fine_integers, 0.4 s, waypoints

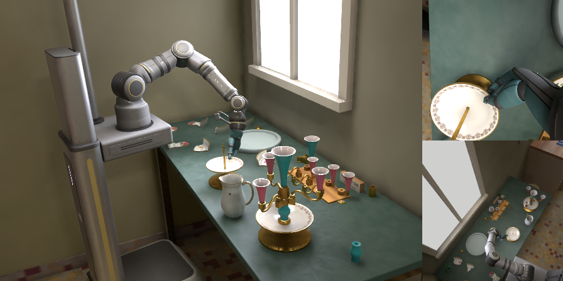R 329 -263 67, -66 -60 -45, 32 32 -89, 0, tips 12 33 104, 18 45 105, 5 45 105. Base. Camera -441 -1538 761, 44 81 -38, 86 -50 -7
32948,-26310,6698,-9287,-21664,13176,0,1204,3258,10443,1805,4456,10526,531,4476,10526,0,0,0

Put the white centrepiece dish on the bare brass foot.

32939,-26320,6708,-9288,-21659,13195,933,1263,2595,10461,1915,5108,10511,511,5165,10508,-6,9,0
